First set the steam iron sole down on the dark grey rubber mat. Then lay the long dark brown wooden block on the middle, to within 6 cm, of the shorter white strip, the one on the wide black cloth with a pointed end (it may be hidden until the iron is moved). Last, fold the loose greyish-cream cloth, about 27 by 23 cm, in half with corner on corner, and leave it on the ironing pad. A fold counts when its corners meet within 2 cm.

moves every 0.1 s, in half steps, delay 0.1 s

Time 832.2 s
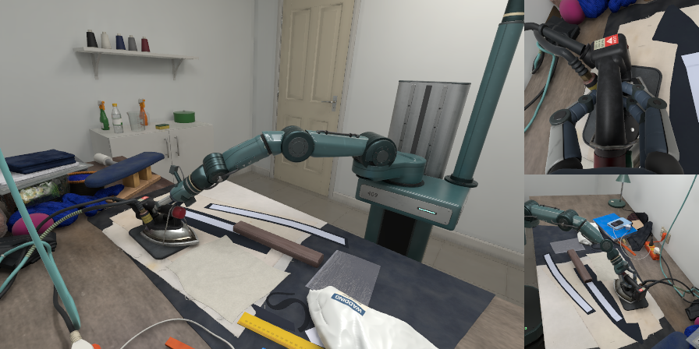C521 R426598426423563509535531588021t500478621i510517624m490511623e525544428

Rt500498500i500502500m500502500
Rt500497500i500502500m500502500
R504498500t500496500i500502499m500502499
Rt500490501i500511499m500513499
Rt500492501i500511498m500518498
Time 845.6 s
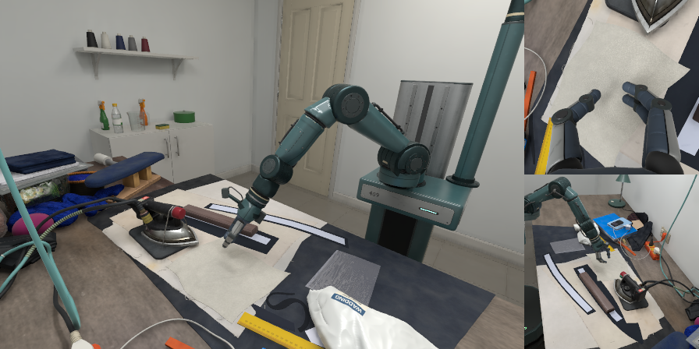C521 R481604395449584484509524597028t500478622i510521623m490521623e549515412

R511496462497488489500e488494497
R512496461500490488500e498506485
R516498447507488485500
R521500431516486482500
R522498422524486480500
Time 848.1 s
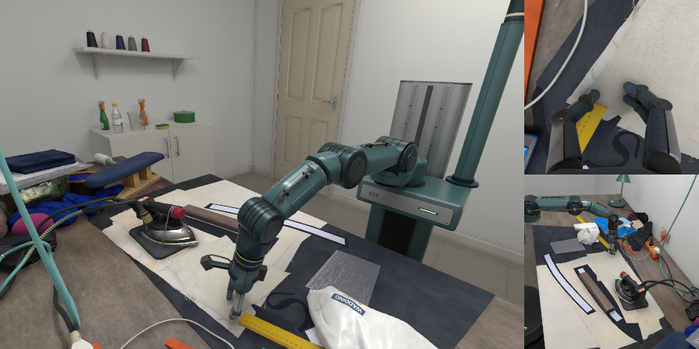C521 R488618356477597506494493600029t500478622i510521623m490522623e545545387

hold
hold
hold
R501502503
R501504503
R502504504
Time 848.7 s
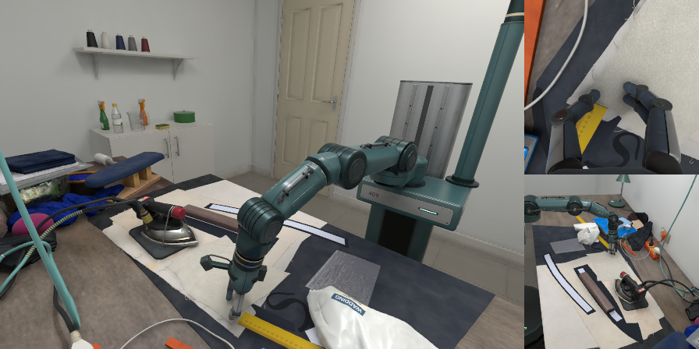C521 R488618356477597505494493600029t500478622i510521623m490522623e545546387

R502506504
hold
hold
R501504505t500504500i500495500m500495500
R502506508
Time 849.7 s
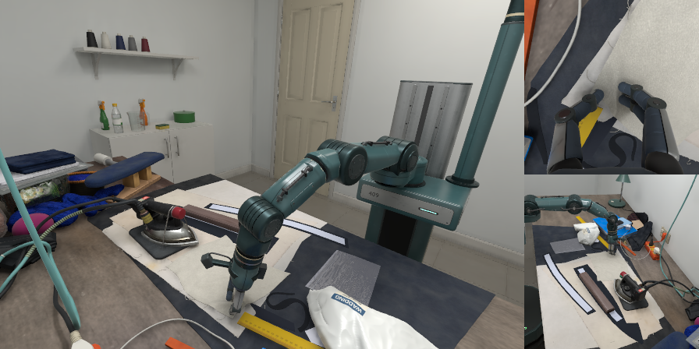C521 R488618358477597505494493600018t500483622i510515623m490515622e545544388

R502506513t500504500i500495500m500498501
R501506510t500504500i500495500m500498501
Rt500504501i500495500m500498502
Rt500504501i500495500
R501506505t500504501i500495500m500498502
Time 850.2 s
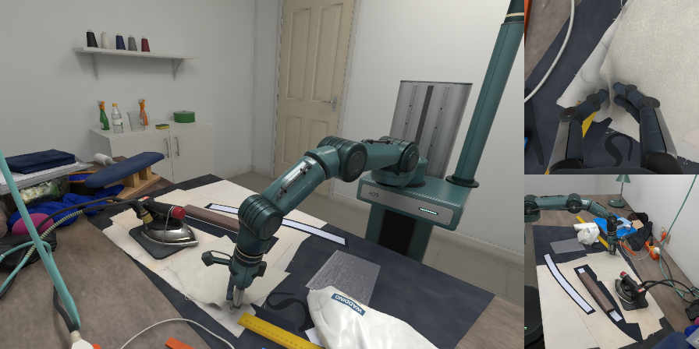C521 R488618360477597505494493600005t500489622i510508623m490508622e544542388

Rt500505500i500495500m500497501
Rt500506500i500494500m500497501
Rt500506500i500494500m500497501
Rt500507499m500497501
Rt500503499m500496501
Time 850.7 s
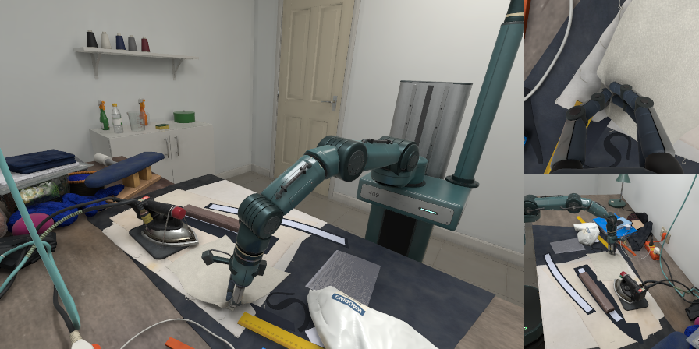C521 R488617360477597506494493600000t500493624i510504625m490506623e544542388

Rm500495500
Rm500495500
Rm500494500
hold
R499500502t500507497i500494497m500496499
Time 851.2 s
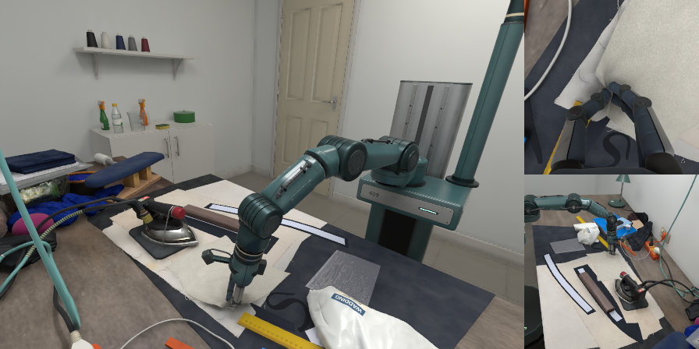C521 R488617361477597506494493600000t500492624i510503625m490504624e544542389

R496498502497494501500t500519490i500484492m500488494
R491496506493488500500t500530480i500476485m500479487
R486482515488480500500t500534475i500472481m500476484
R481468524487470499500t500530479i500476484m500479487
R476464528490460501500t500525484i500480488m500483490
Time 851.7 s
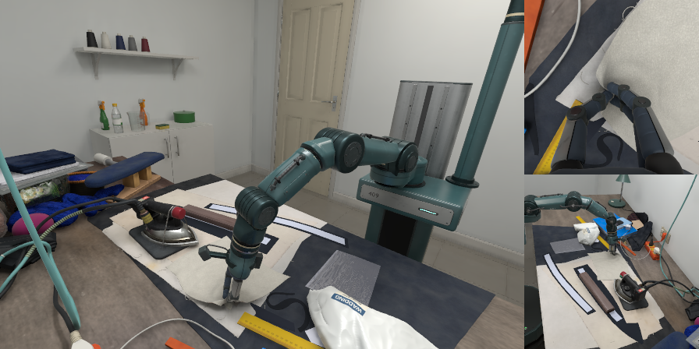C521 R485615362477597497482498598000t500495623i510501624m490502623e543538391

R472466530495452504500t500519489i500485491m500488493
R472472530501450505500t500517491i500486493m500489495
R473478528506450506500m500489494
R475486525509448508500
R477492526510448511500
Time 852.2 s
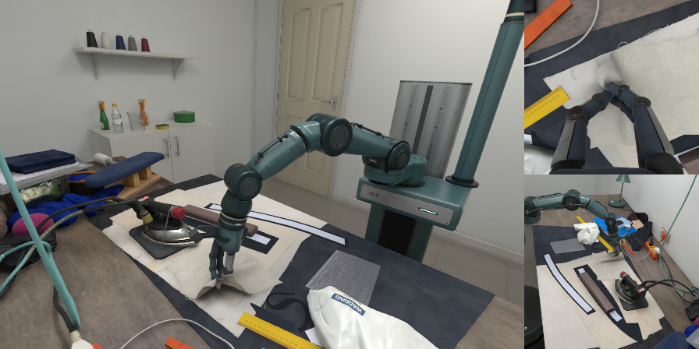C521 R477607369478597487441497581000t500494623i510501624m490503623e539531400

R478498524512450512500
R478502524513452510500
R480508521513450510500
R479512520514450511500
R479516520514452511500
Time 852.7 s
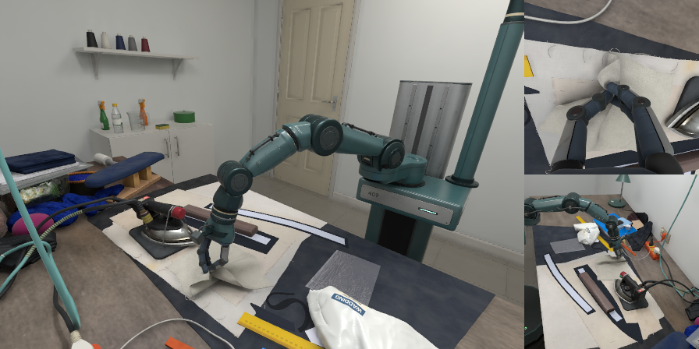C521 R471608375474596487411482543000t500495623i510500624m490503623e535532405

R481520519513452510500
R484522518512456512500
R485520517510462511500
R488516512506472509500
R493512507505482508500
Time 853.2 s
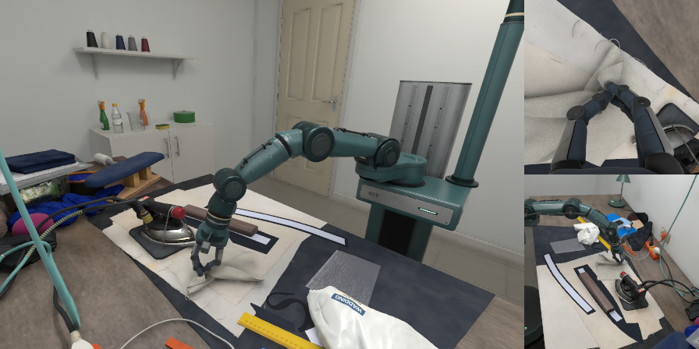C521 R466614380470595486404471502000t500495623i510500624m490503623e532537409

R498508503502490504500
hold
hold
hold
hold
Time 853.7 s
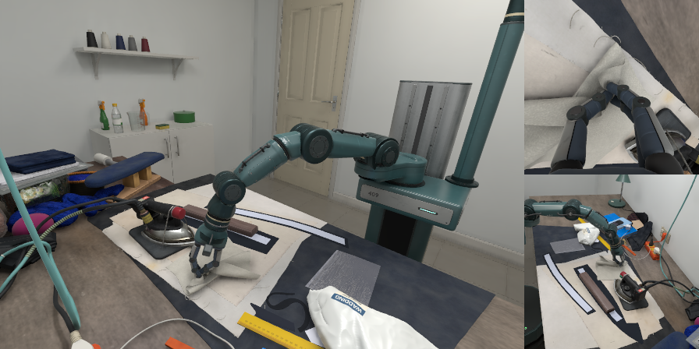C521 R465616380469594486405468496000t500495623i510500624m490503623e531539410

hold
hold
hold
hold
hold
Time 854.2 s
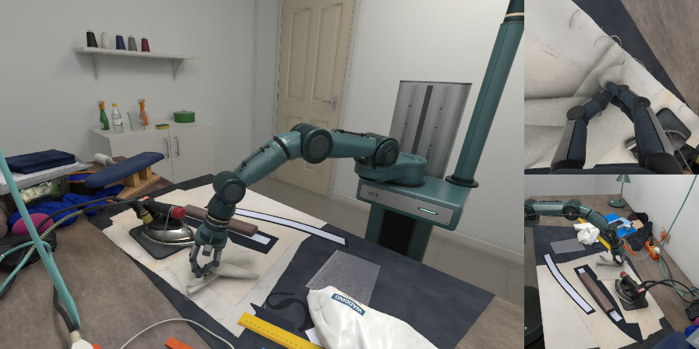C521 R465616380469594486405468496000t500495623i510500624m490503623e531539410

hold
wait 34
Ri500487493m500489495
Rt500509494i500495496m500496497
Rt500493499i500511499m500510500
Rt500482499i500520499m500519500
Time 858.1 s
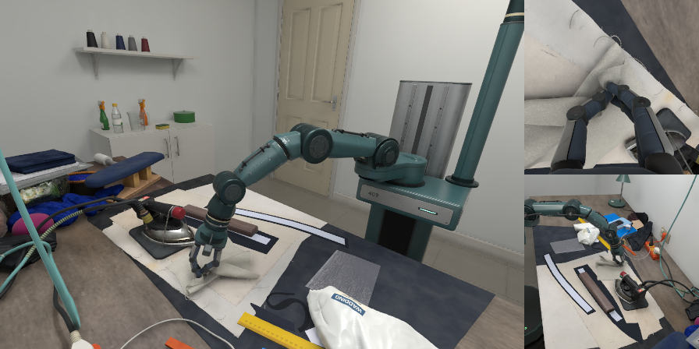C521 R465616380469594486405468496000t500494622i510501624m490504623e531539410

Rt500480500i500524500m500521501
Ri500519500
Rt500493500i500510500m500507500
Rt500497500i500503500
hold
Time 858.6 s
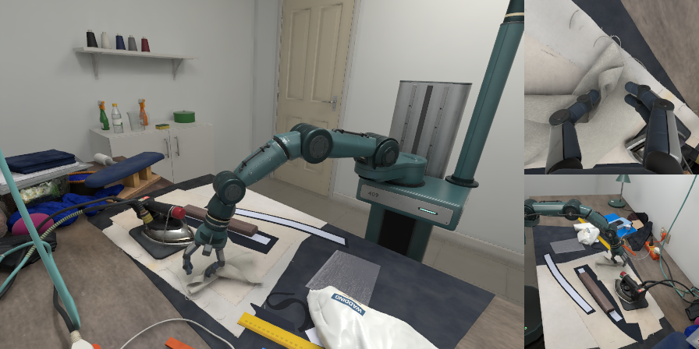C521 R465615380469594486405468496034t500476622i510524623m490524623e531539410

hold
R503482502t500498501
R508464502500502500500
R515452502499512497500t500499500
R521450504499524495500t500501500
R529460502495536492500
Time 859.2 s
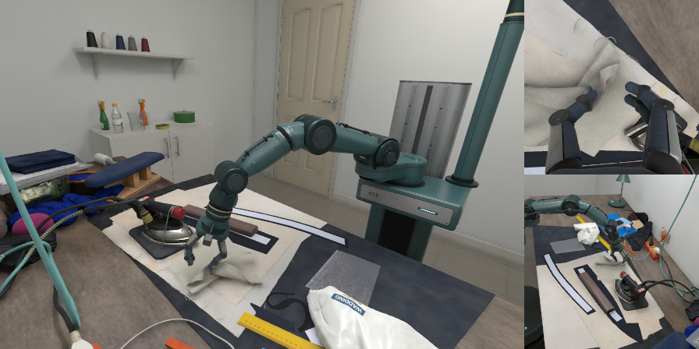C521 R466608380469594487405469502035t500474622i510524623m490524623e532533410

R534472502494546491500
R538482502495554490500
R540490503496560488500
R538494502494562487500
R538496502494562487500
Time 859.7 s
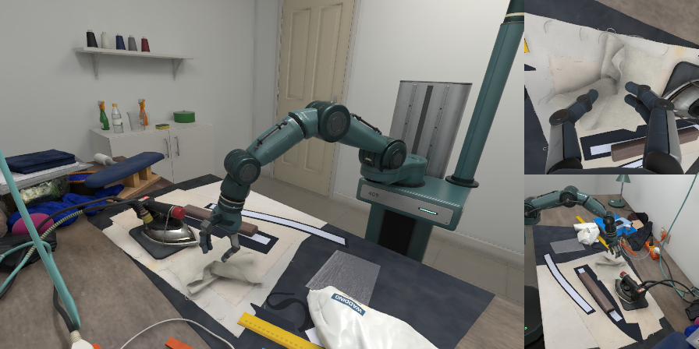C521 R476602381475597496415480549034t500475622i510524623m490524623e538524406

R540494503493560489500
R540494503493560489500
R540496503494562487500
R538496502494562487500
R538494502494560487500
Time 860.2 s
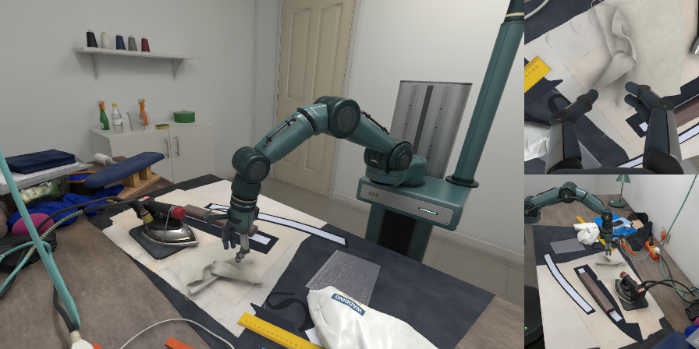C521 R487601382486599502455492589034t500475622i510524623m490524623e543521403

R537494504494560487500
R535496505495556490500
R530496504496550491500
R527496502495540492500
R521498504497532493500
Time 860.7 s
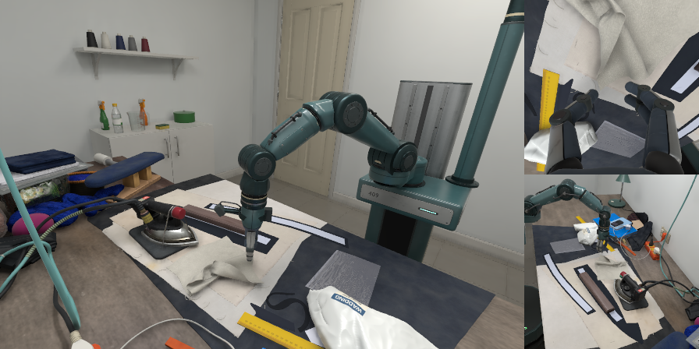C521 R496600382497600502505499600034t500475622i510524623m490524623e546518403

R517498503499524495500
R510498504498516496500
R505498503
R502498501500502500500
hold
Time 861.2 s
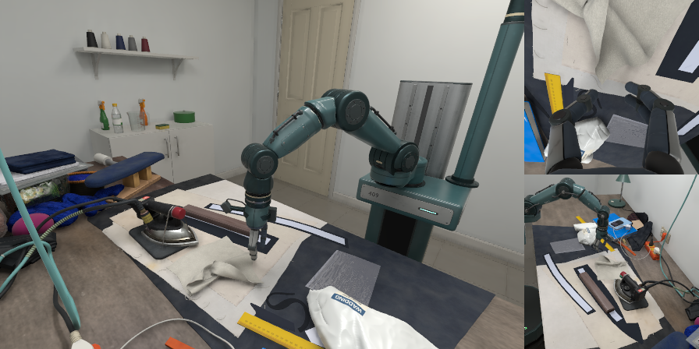C521 R499600383500600500521500598034t500475622i510524623m490524623e547517403

hold
hold
hold
R501500503
R500500504
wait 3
R501504498500494500500t500503500i500498500m500498500
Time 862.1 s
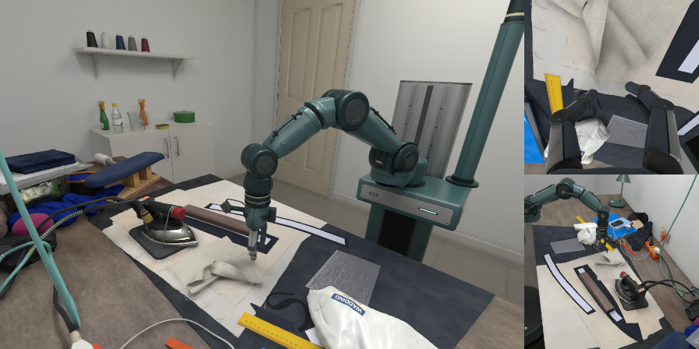C521 R499600383500600500521500598034t500475622i510524623m490524623e547517403

R501510494500484500500t500513496i500491498m500491498
R502518489500476500500t500504499i500497500m500498500
R502524485502468501500t500513496i500489498m500490498
R502526482503462499500t500496502i500501501m500501501
R503530480503460499500t500496502
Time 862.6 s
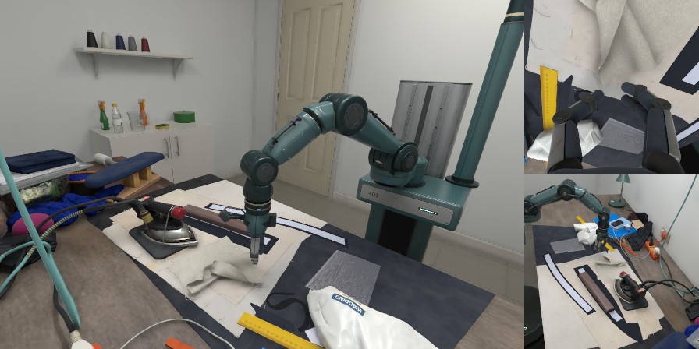C521 R499604380500600501504499600021t500483620i510518622m490519622e546520401

R502534482502462501500
R501532487502470501500
R501530494502482501500
R501530498500492500500
R500528500
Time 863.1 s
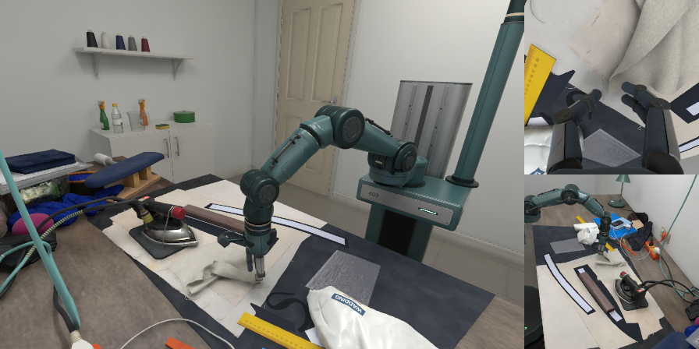C521 R500613376499600504474496597025t500479622i510519623m490519623e544526397

R501522503
R501512503
hold
hold
hold
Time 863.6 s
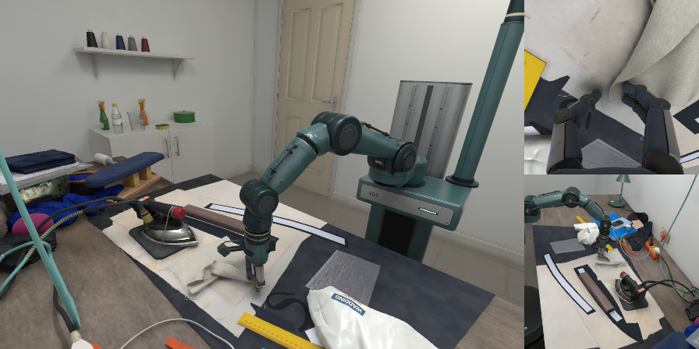C521 R500618375500600503473497596026t500479622i510520623m490520623e542529397

hold
R502500501
hold
R502502501
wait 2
R501502503t500505500i500495500m500495500
R499502506
R499502509t500505500i500495500
R498500511t500505500i500495500m500495500
R498500511t500505500i500495500m500496500
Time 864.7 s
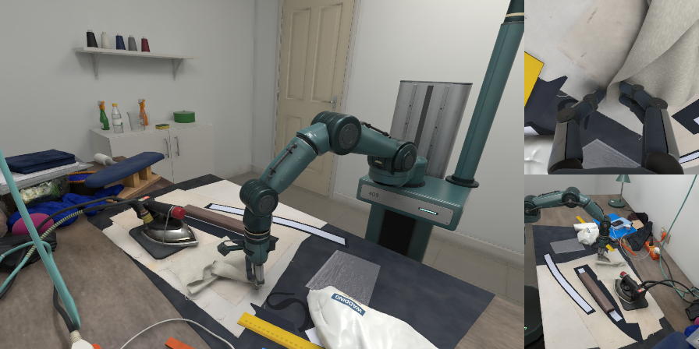C521 R499618376499600503473497596017t500484622i510516623m490515623e542529397

R499500509t500505500i500495500m500496500
R499502509t500501499i500495500m500496500
R497502512t500501499i500495500m500496500
R497504512i500495500m500496500
Rt500502499i500495500m500496500
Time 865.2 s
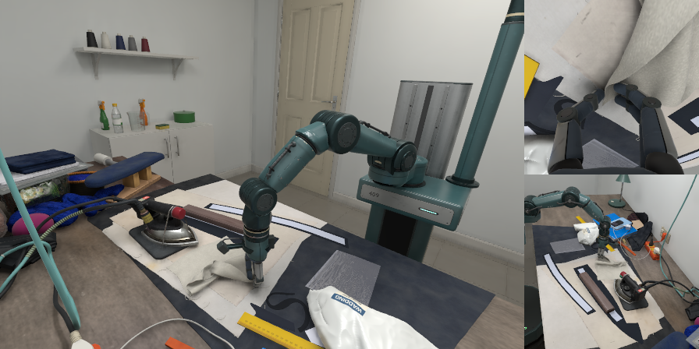C521 R499618378500600503473497596012t500483623i510509623m490509623e542529398

R500502507t500502499i500495500m500496500
Ri500495500m500496500
Ri500495500m500496500
R500504504t500502499i500495500m500496500
Ri500496500m500496500
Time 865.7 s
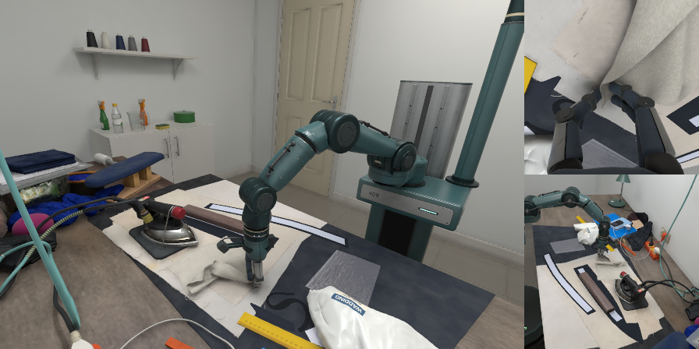C521 R499618378500600503473497596008t500481623i510502623m490504623e542529399

Rm500496500
Rt500508497i500496498m500497498
Rt500521492i500488493m500489494
Rt500531484i500480487m500482488
Rt500533481i500481486m500481487
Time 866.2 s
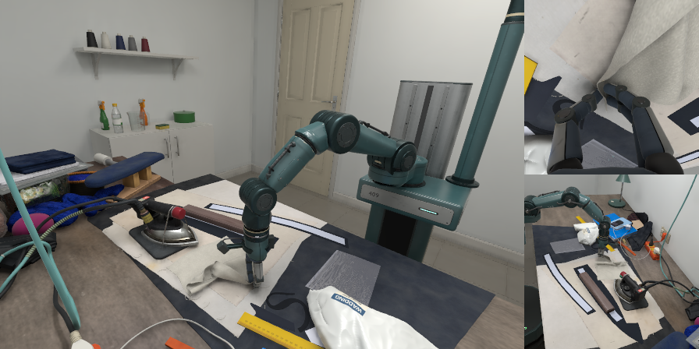C521 R499618378500600503473497596000t500484622i510494620m490496620e542529398

Ri500484488m500486490
R496500510i500484489
hold
hold
hold
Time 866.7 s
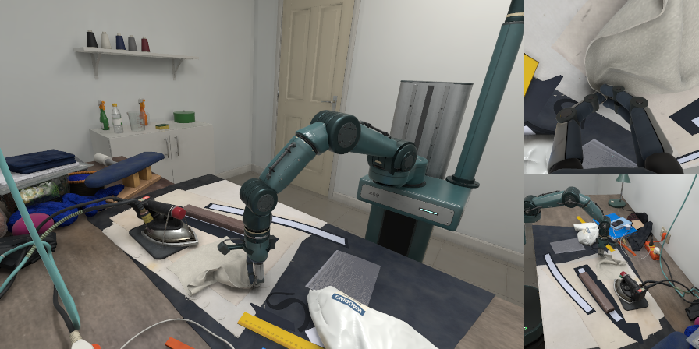C521 R499618378500600503473497596000t500485621i510493619m490493618e542529398

hold
R499498506
R496496510
hold
R498494508t500526484i500486490m500488492
R498486508495498501500t500521489i500490493m500492495
R494478517488494500500t500515493i500494497m500496498
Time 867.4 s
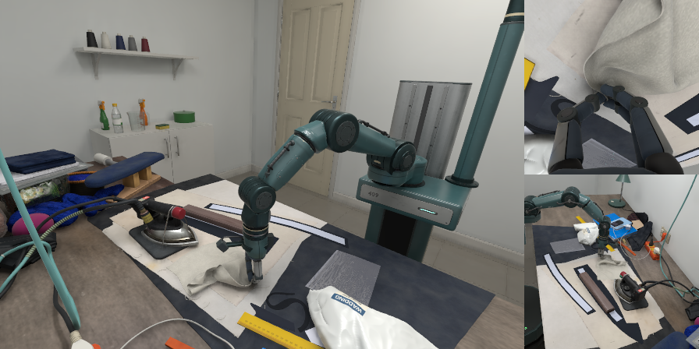C521 R498617379500600503473497596000t500487621i510493619m490494618e542528399

R491468530480490497500t500513495i500495498m500497499
R489460538473488498500m500497499
R485458544471486498500t500515493i500494496m500496498
R481460550468482499500i500493496m500495498
R481466554467482501500t500514493
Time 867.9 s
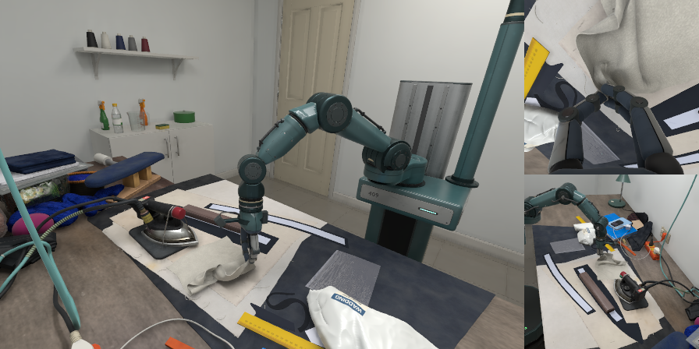C521 R495608387502598481463519591000t500487622i510494620m490495619e540520410

R480472556466482502500t500515493
R478480555466480502500t500513494i500494497m500495498
R476488558467480504500
R475502557468480506500
R474514554470482507500
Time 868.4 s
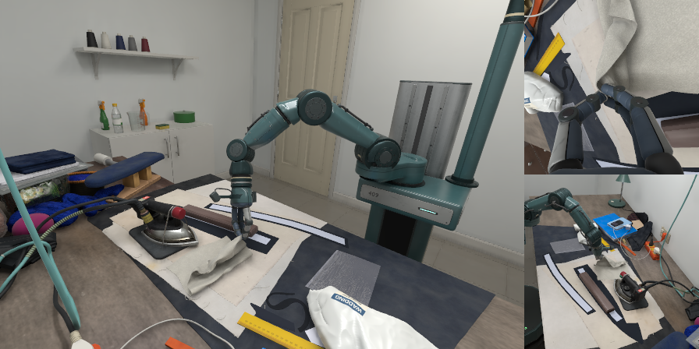C521 R489602402506587451447544573000t500487622i510494620m490495620e534519429

R473522552474484508500
R474528550477486507500
R475534545478490505500
R479538539482492503500
R484534530489496503500
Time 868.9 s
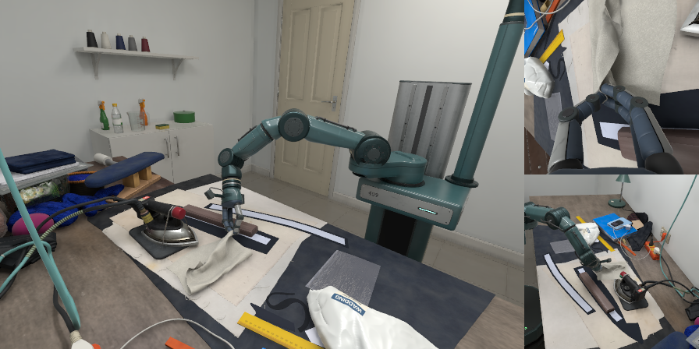C521 R481610415509574433436556553000t500487622i510494620m490495620e525534446

R489526522493500500500
R495514509
R501504503499500502500
hold
hold
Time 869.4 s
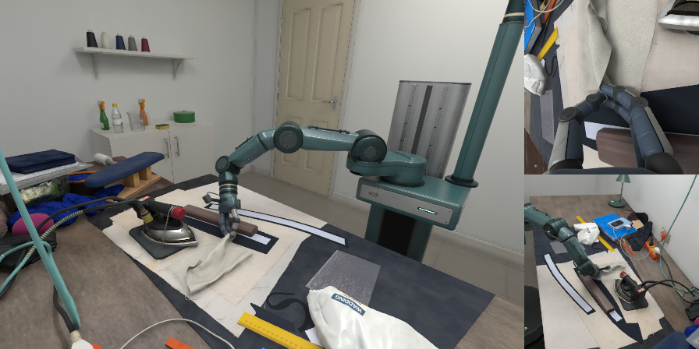C521 R478615419509571430435558550000t500487622i510494620m490495620e522545451

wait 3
R501498498
hold
R503498499
hold
hold
R498498503
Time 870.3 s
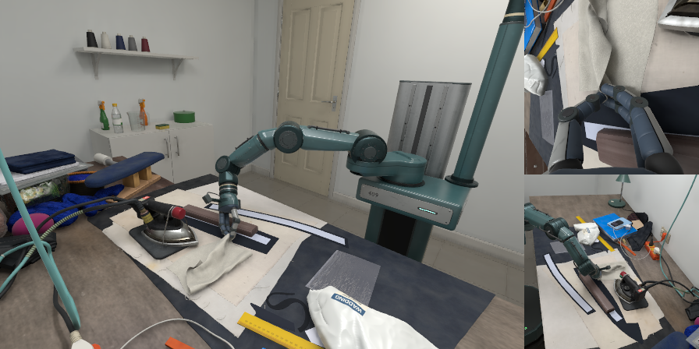C521 R478615419509571430435558550000t500487622i510494620m490495620e522545451

R493498507
R492498509
R492498509
hold
hold
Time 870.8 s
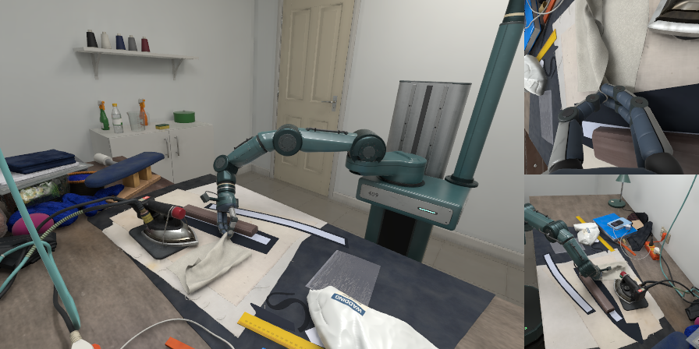C521 R476615420509571430435558550000t500487622i510494620m490495620e522548453

R502498501
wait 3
Ri500495497m500496498
Rt500507497i500503500m500504501
Rt500498500i500517503m500517503
Rt500493500i500522502m500523503
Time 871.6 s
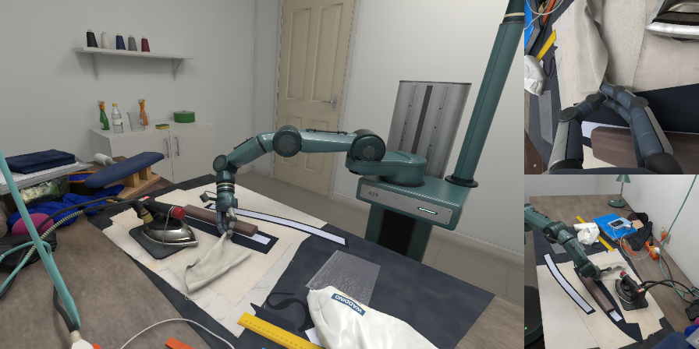C521 R476615421509571430435558550000t500488621i510494620m490495620e522548453

Rt500491501i500524502m500523502
Rt500493501i500515501m500514501
Rt500497501i500507501m500506501
hold
hold
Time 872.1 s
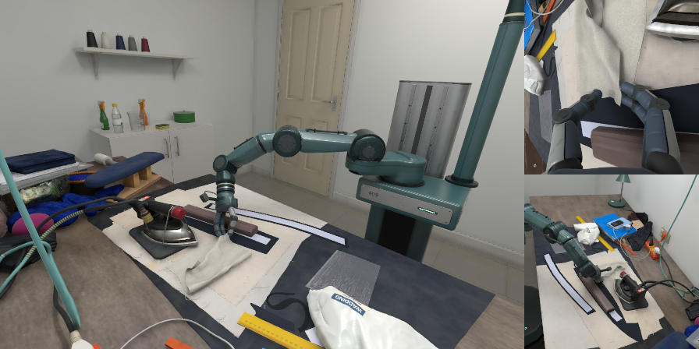C521 R476615421509571430435558550024t500480623i510519623m490518623e522548453

Rm500501500
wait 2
R499484506
R495468509503500502500
R493452503510502506500
R494442491518502513500
R494448468528502519500
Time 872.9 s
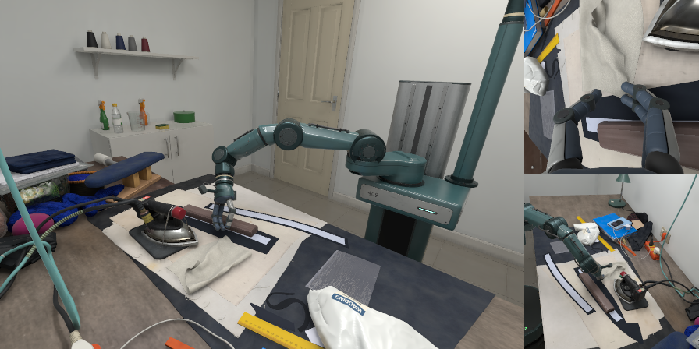C521 R474607422506575434434553553024t500480623i510519624m490519623e523543452

R490462447535502524500
R484480427538502526500
R479498415540504527500
R480506413539504524500
R482506419537504525500
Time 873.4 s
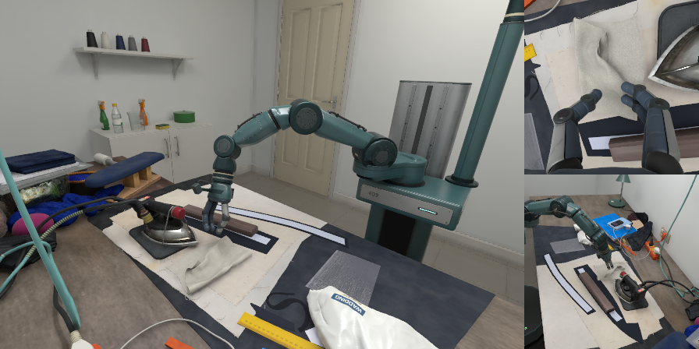C521 R469602404485592463427516567024t500480623i510519624m490519623e529526432

R483504431531502521500
R487502445525502517500
R491502462518502513500
R495502474511500509500
hold
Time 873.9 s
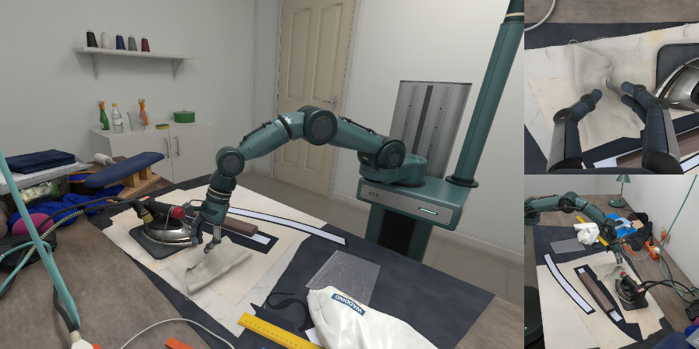C521 R465603389470594485428488568024t500480623i510519624m490519623e533528414

R501500498502502501500
hold
hold
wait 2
R502498504
hold
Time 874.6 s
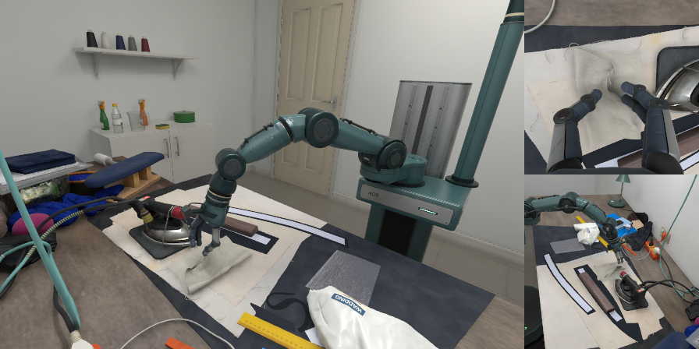C521 R464603388469594487429486569024t500480623i510519624m490519623e534529412

hold
hold
R502504501494496506500t500505500i500495500m500495500
R502510501487494511500
R501516503482494515500
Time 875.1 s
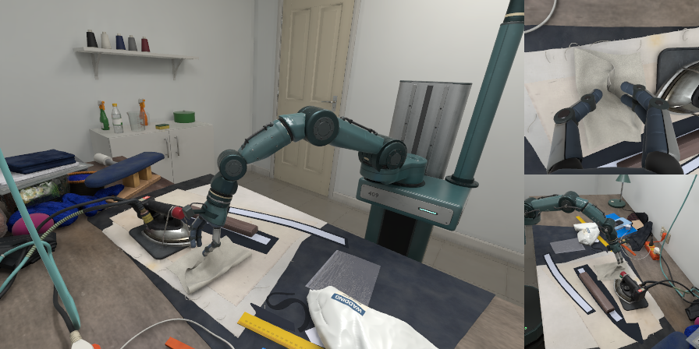C521 R464604388466593483428486568021t500482623i510517624m490517623e534528412

R497522505481494516500t500507498i500494498m500496499
R494526506484496514500t500501500i500499500m500499500
R495528504489496510500
R495524504494498506500
R494522506
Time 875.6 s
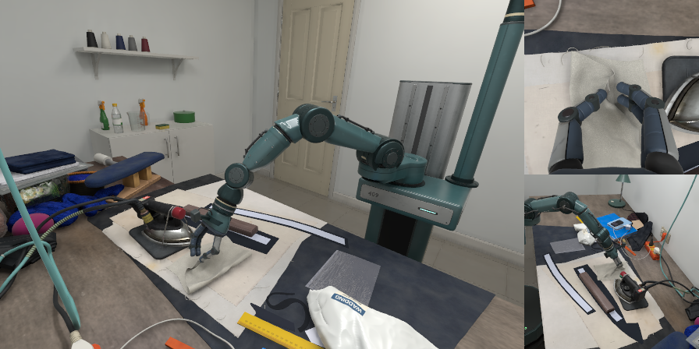C521 R463611388457585470427487567013t500486622i510513623m490514623e533527417

R492518505
R494512506
R497506505
hold
R502498501
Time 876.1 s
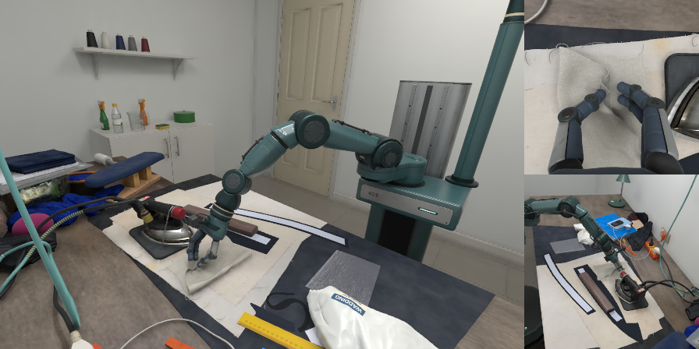C521 R461615389457585469427487567014t500486622i510514623m490514623e530532418

hold
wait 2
R507492497
R511486493
R512486491
R511486493
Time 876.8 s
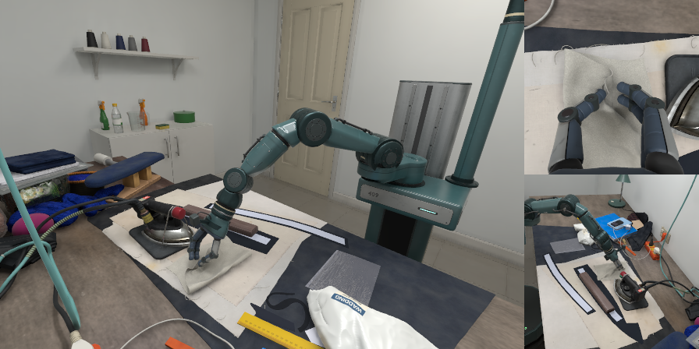C521 R462613388457585469427487567014t500486622i510514623m490514623e531530417

hold
hold
hold
R500500500499500495500
R500504500498500487500
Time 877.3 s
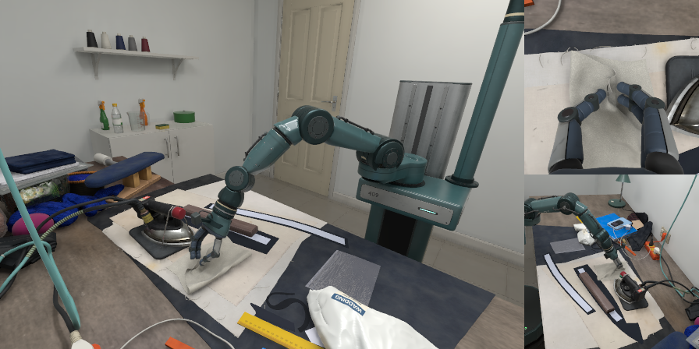C521 R463612387457585469427487567014t500486622i510514623m490514623e532528416

R497508501498500480500
R497510501497500477500
R499508502500500481500
R500506500498500487500
R502502501500500493500
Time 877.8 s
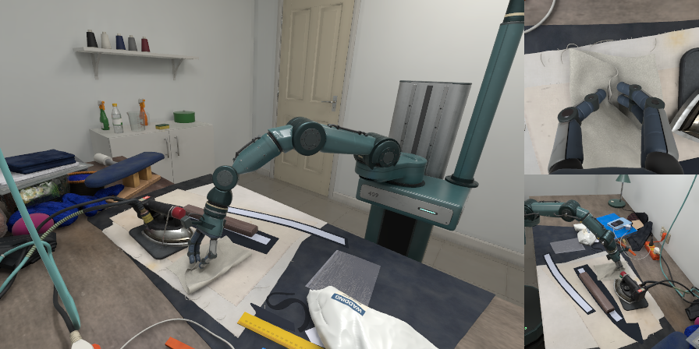C521 R462614387473591468426501567014t500486622i510514623m490514623e529536418

hold
hold
Rt500505500i500495500m500496500
Ri500494500
Rt500506500m500495500
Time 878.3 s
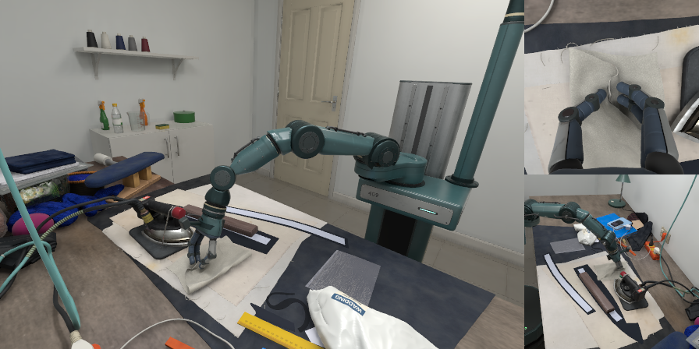C521 R463615387475591468426503567011t500487623i510512624m490513623e528538418

Rt500506500i500494500m500495500
Rt500506500i500494500m500495500
Rt500506500i500494500m500495500
Rt500506500i500494500m500495500
Rt500506499i500493499m500494500
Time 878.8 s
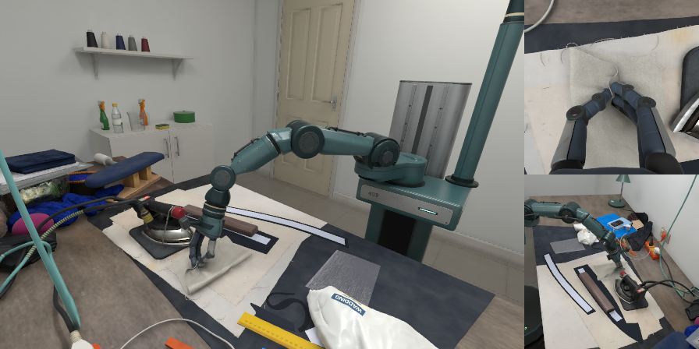C521 R463615387475591468426503567000t500494623i510505624m490507624e528538418

Rt500503499m500494500
Rm500492499
Rt500516492i500486493m500488494
Rt500528482i500478487m500480488
Rt500536473i500472481m500474482
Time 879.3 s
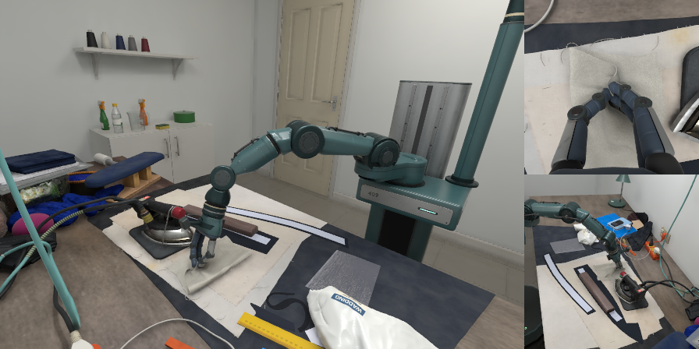C521 R463615387475591468426503567000t500494624i510502625m490505625e528538418

hold
hold
Rt500528477i500485489
Rt500525479i500491494
Rt500524480
